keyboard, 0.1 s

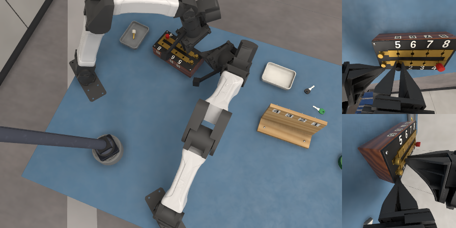R 74 996 580, -44 44 78, -41 -87 26, 0. L 20 983 593, 16 98 11, -62 1 79, 13. Camera 1060, -4 94 33, 100 4 0

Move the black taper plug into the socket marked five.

L> r1 e4 x5
